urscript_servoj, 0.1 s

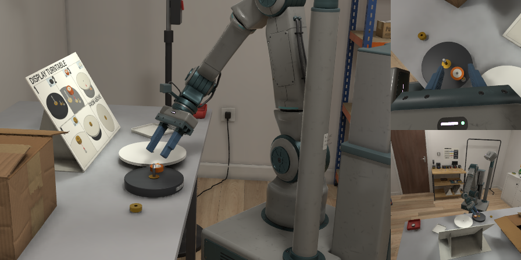R joints 12 9 13 132 54 52 -126, 409 149 85, 1 67 -75, 100 -4 -1, 52. Torso joints 330. Base. Camera -662 1036 580, 69 -66 -30, -69 -73 2
servoj([0.2143, 0.1590, 0.2291, 2.3070, 0.9418, 0.9123, -2.2077])
rq_move(135)
set_torso([0.330])
set_base([0.000, 0.000, 0.0000])

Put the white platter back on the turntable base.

servoj([0.2708, 0.1397, 0.1841, 2.2604, 0.9452, 1.0788, -2.0680])
rq_move(126)
set_base([0.000, 0.000, -0.0002])
